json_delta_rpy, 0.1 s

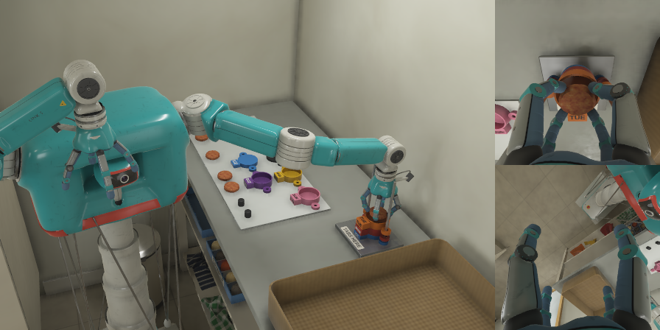R 346 -78 1313, 0 0 -100, 0 100 0, 126, tips 0 -73 123, 72 0 123, 0 72 123, -72 0 123. L 377 708 958, 0 -1 -100, 81 59 -1, 48, tips 0 30 123, 31 0 123, 0 -31 123, -31 0 123. Base. Camera 1299 -241 1925, -74 40 -54, 47 88 0

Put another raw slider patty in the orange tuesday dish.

{"left": {"position": {"x": -0.5, "y": -0.5, "z": -1.7}, "grip": 0.26}}
